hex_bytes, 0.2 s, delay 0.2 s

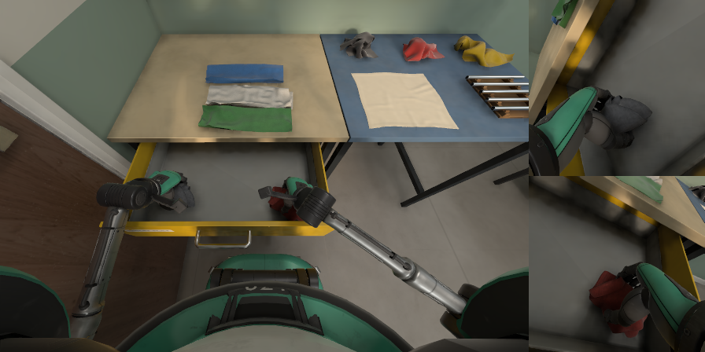R 65 538 198, -20 98 -9, 16 12 98, 56, tips 15 12 124, 21 82 125, 4 82 125, -12 82 121, -28 85 110. L -285 538 215, -19 98 -7, -20 -11 -97, 55, tips 15 -12 125, 21 -82 125, 4 -82 125, -13 -83 122, -27 -84 109. Base. Head 0 50. Camera 1201, 0 88 47, 100 0 0

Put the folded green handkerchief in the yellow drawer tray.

80380C7F680080080059280080080080080080080080080080080080080080080080180C7F88008008005938008008008008008008008008008008008008077FA808800800800800800
